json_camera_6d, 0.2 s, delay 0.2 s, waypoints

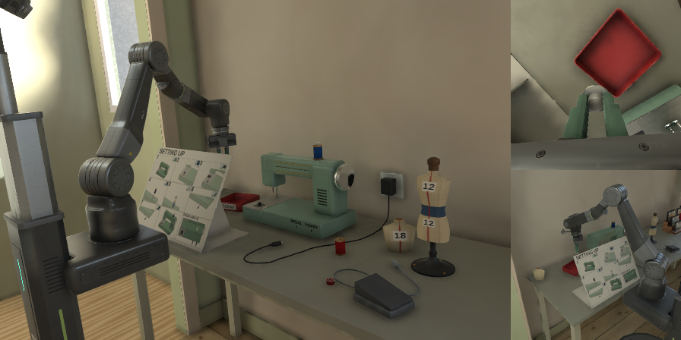R -128 -26 1748, 8 97 21, 97 -12 20, 17. Base. Camera 524, -8 -97 -21
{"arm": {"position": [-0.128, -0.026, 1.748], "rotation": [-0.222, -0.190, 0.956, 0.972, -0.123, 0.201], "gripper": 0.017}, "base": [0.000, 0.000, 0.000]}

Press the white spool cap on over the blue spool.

{"arm": {"position": [-0.066, -0.066, 1.680], "rotation": [-0.221, -0.181, 0.958, 0.972, -0.125, 0.200], "gripper": 0.000}, "base": [0.000, 0.000, 0.000]}
